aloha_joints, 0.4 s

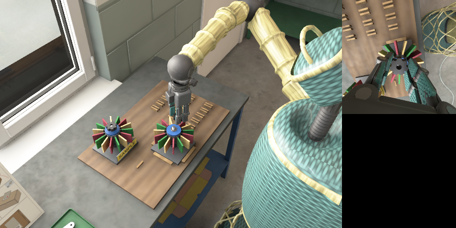R joints 113 32 88 126 -69 -87 -149, 507 14 191, 2 -1 -100, -88 47 -2, 37. Torso joints 446. Camera 59 681 1046, 40 -56 -73, -81 -59 0
[1.979, 0.558, 1.531, 2.195, -1.202, -1.522, -2.601, 0.33, 0.446]

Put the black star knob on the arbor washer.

[1.970, 0.550, 1.535, 2.201, -1.198, -1.517, -2.648, 0.26, 0.446]
